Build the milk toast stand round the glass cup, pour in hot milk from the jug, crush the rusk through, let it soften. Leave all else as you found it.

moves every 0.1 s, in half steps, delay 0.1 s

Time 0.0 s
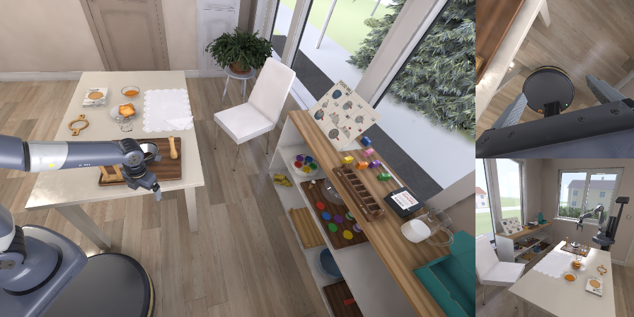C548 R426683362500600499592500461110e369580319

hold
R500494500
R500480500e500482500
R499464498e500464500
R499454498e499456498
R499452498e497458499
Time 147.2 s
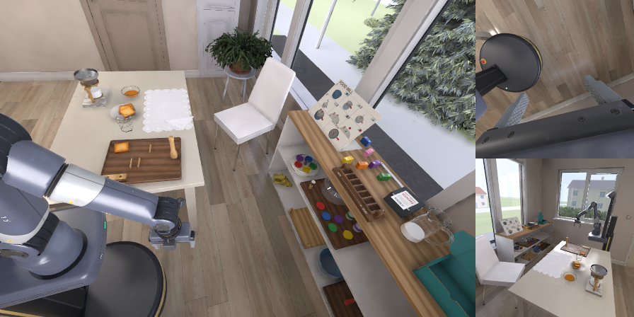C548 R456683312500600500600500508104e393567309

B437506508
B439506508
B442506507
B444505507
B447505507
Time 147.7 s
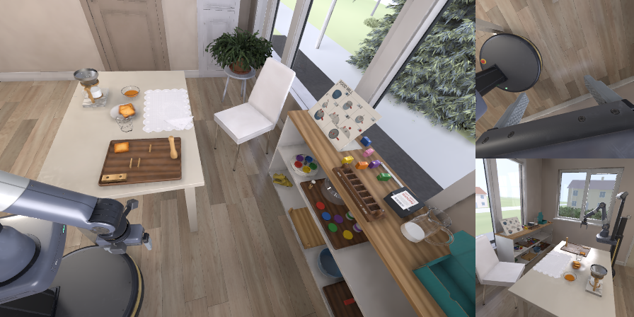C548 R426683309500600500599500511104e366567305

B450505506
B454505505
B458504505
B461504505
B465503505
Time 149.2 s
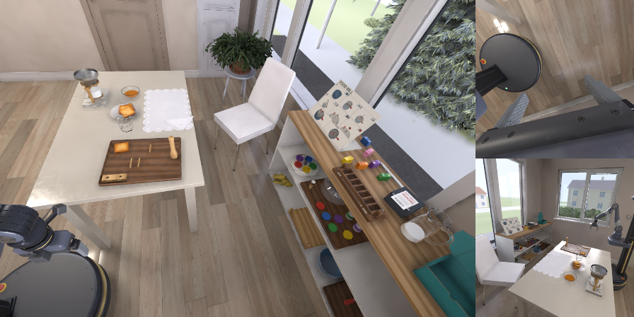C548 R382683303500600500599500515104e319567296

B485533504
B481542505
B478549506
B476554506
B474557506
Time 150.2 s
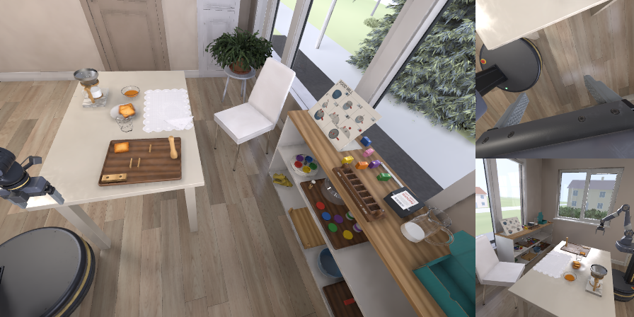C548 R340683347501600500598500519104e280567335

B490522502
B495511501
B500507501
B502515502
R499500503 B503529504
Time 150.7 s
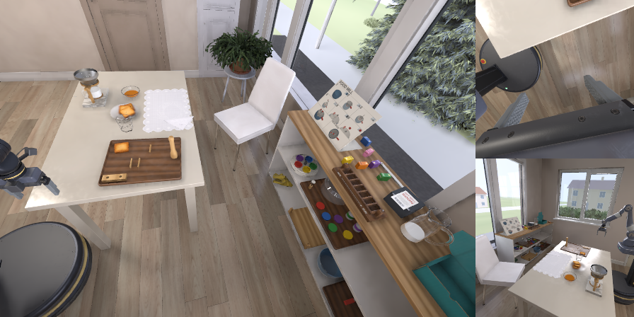C548 R333683356500600500598500520104e271567346

B504543505
B505552506
B505557507
B505560507
B505558507
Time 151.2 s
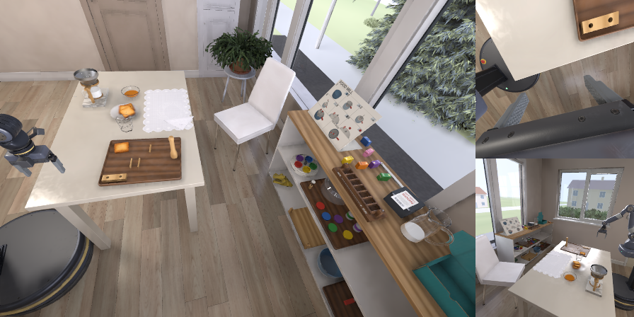C548 R323683386500600500598500522104e262567374

B504553506
B504545506
B503533504
B502519502
B502508501
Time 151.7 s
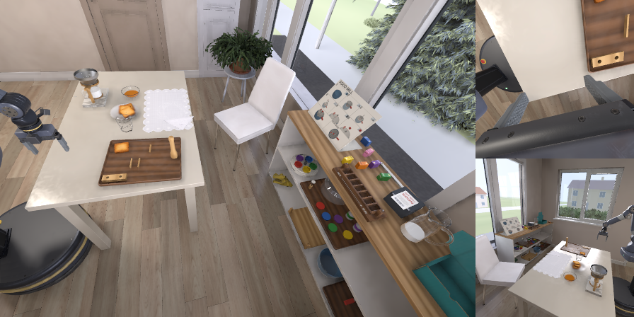C548 R316683408501600500597500524104e255567394

B507509502
B515519504
B524531506
B531540507
B534544508
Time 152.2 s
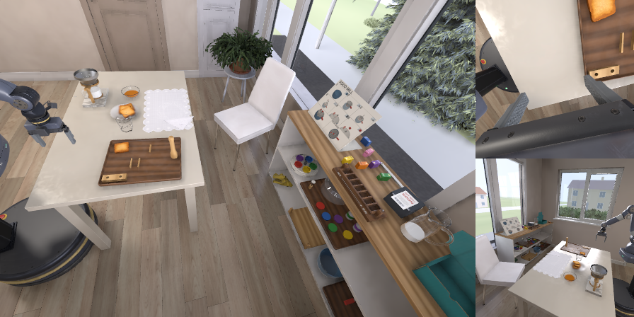C548 R318683425500600500597499525104e257567412

B534544508
B531540508
B524531506
B516521504
B507509502
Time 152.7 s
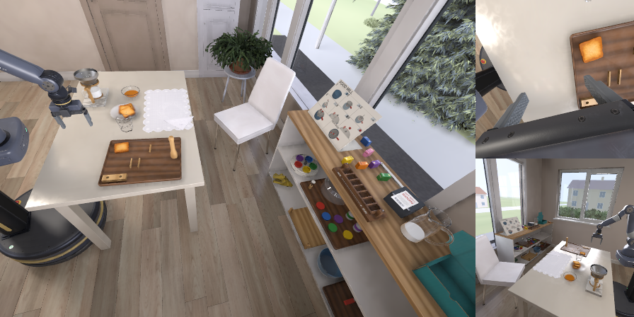C548 R322683453500600500596500528104e261567437

hold
hold
hold
hold
hold
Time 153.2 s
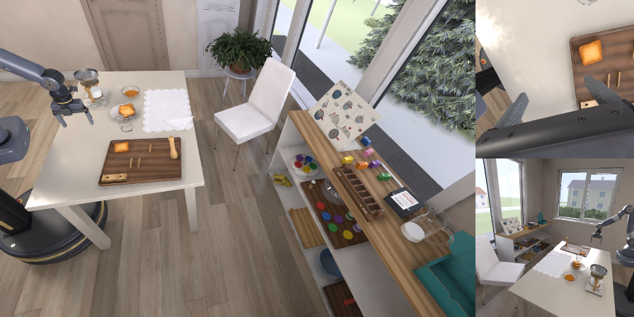C548 R322683453500600500596500528104e261567437

hold
R513512502500500500482
R527526508
R541542512500498500500
R553552514
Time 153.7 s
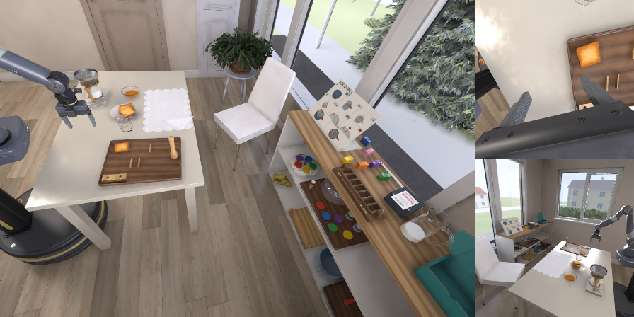C548 R326687454500600500596500528087e265569438

R561560517500498500500
R565564519
R566566521
R565564519502498499500
R561560517
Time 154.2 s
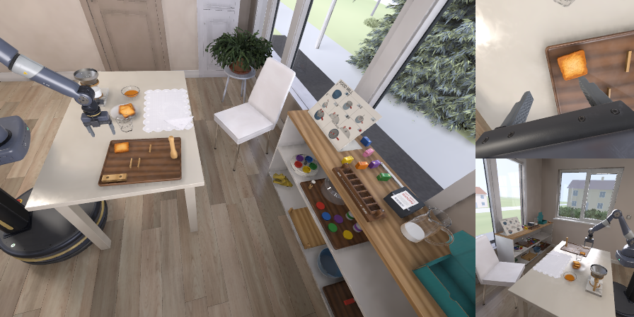C548 R345706460500600500595500530086e290586445

R554552516
R541540512499498498500
R529526507
R514512504
R503502501
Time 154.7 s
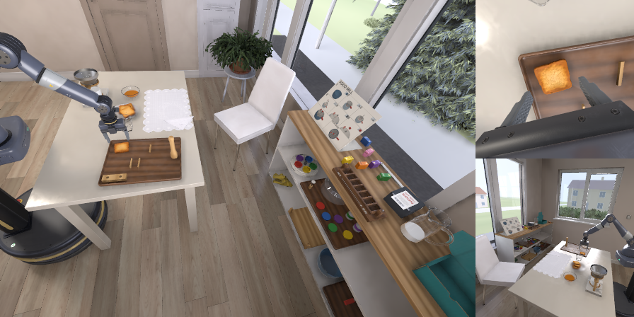C548 R356716463500600500595500531086e299596448

hold
hold
hold
hold
hold
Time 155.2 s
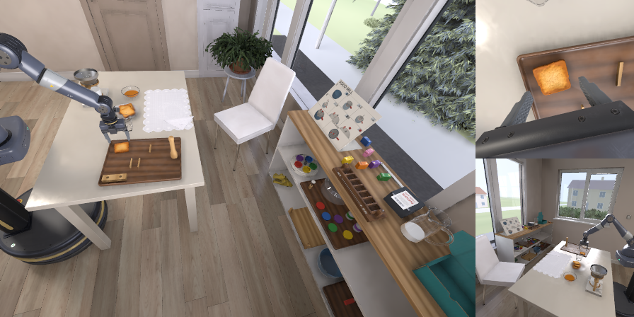C548 R356716463500600500595500531086e299597448

hold
R494516497500498500500
R489534497500496500500
R492544498
R497544499500498500500
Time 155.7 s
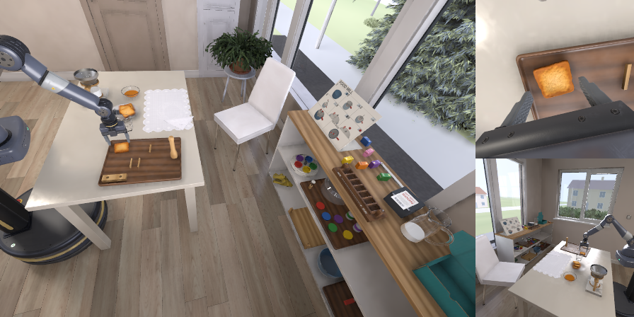C548 R354722463500600500594500533086e301600449

R497542499
R497536499
R500522500
hold
hold
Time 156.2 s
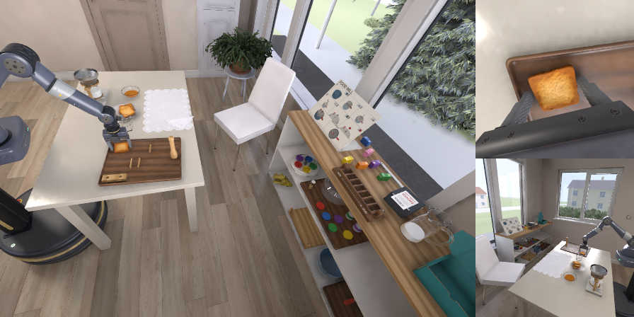C548 R355730463500600500594500533086e304605450

hold
R497498499502500499497
hold
R499498498500500500500
R499498498500500500497
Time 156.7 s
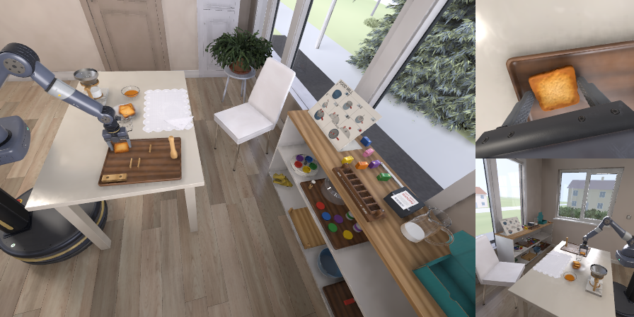C548 R354730463500600500594500533083e304605449

hold
R499498498500500500497
hold
R499498498500500500497
hold
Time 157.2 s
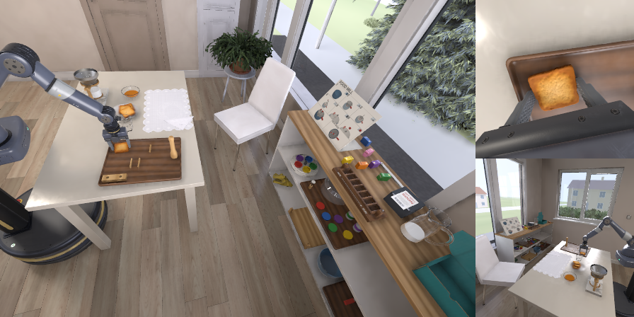C548 R355730463500600500594500533074e304605449

R497498499500500500497
hold
hold
R500488500
R500470500
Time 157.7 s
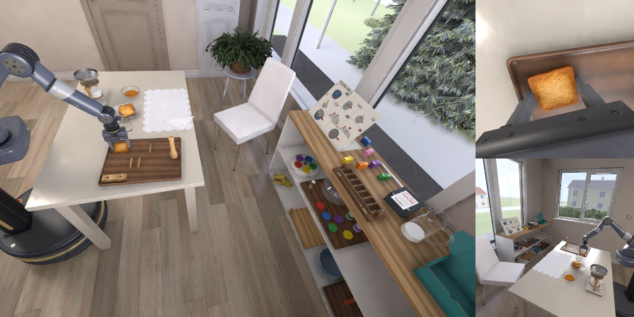C548 R354729463500600500594500533074e304604449

R496452502500502500500
R494442506500504500500
R488434516500508500500
R477430528500510500500
R466428543500510500500
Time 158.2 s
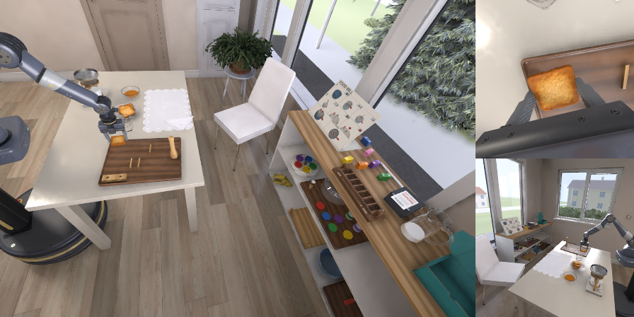C548 R353715466500600500596500529074e298596449

R459430559500512500500
R450438568501512502500
R444444573501510502500
R442450579500510500500
R443454580500512500500
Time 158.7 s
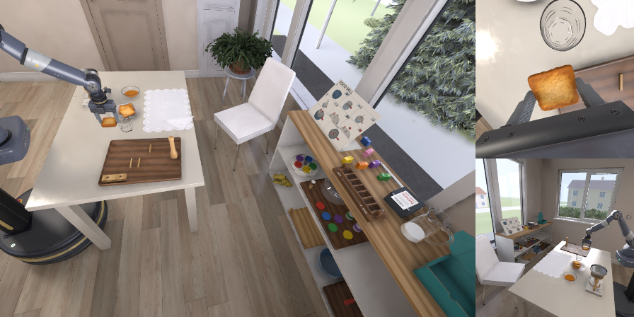C548 R338697486500600500598500518074e281583456

R442460579501512502500
R439462581503510501500
R440464582503510501500
R440468582501510502500
R441472584500510500500
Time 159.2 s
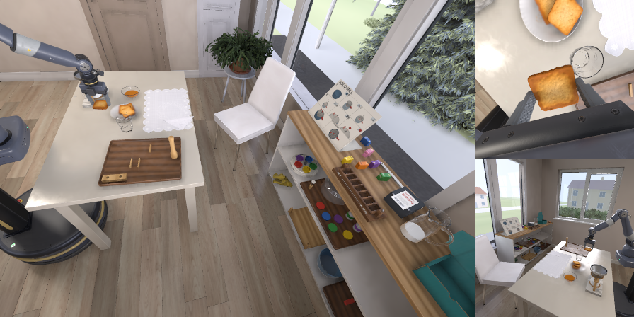C548 R322687509500600500600500507074e270579464

R439474585500510500500
R438474583501510502500
R437476586501510502500
R439480585501510502500
R439482585503510501500
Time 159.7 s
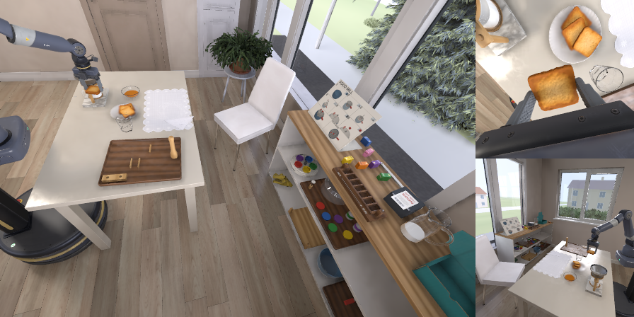C548 R307681530500600500600500498074e263579471

R438482583502510499500
R436484584500510500500
R437488586501510502500
R439492585501510502500
R437494586500510500500
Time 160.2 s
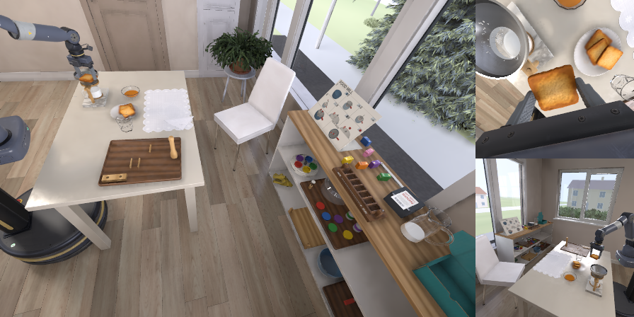C548 R288677557500600500599500487074e255586486

R437498586502512499500
R441506580503512501500
R445514575501512502500
R457524559501512502500
R473534535502510499500
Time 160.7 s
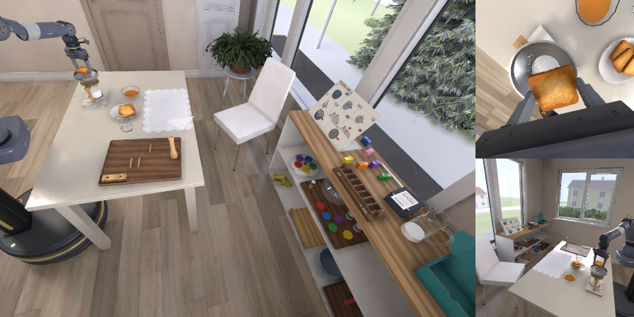C548 R273679577500600500597500477074e251596498

R487540514502506499500
R495544503
R499546498
R501542497
R501530497
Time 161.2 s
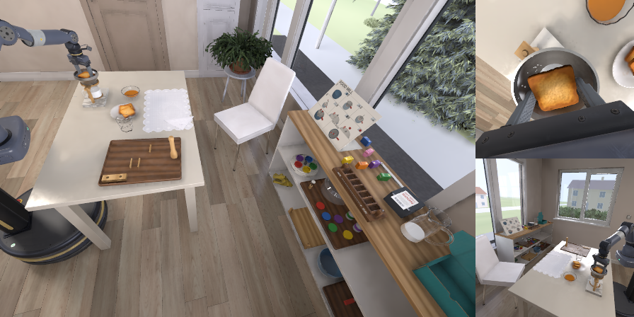C548 R271691581500600500596500473074e250603503

hold
hold
hold
R499498498
R499498498500500500507
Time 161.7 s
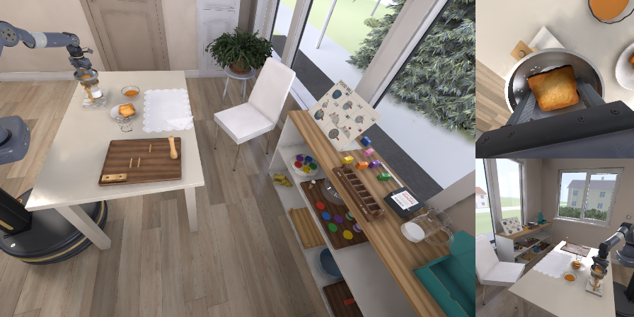C548 R271694581500600500596500474074e250605504

hold
hold
hold
R499488498
R499468498
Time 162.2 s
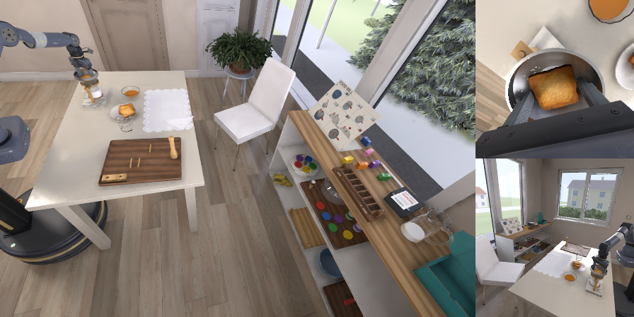C548 R271694581500600500596500474081e250605504

R501448497
R501438497
R512442493
R530452488500502500500
R554468482
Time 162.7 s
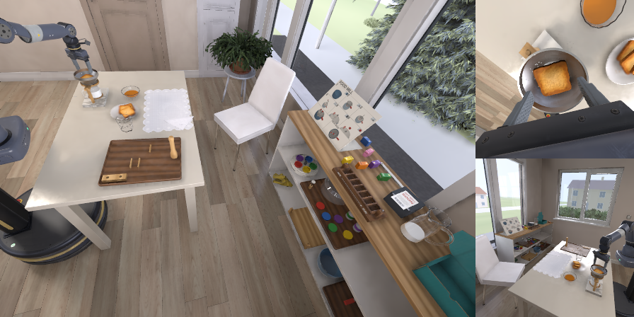C548 R273680580501600500596500473081e250601501

R578478476
R593488470
R599496469500502500500
R599502469
R593506470
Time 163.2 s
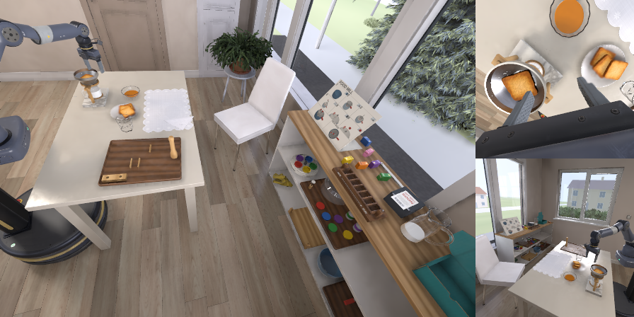C548 R299677573500600500596500472081e263602498

R578506476
R558506480500502500500
R535502488
R514500492
hold
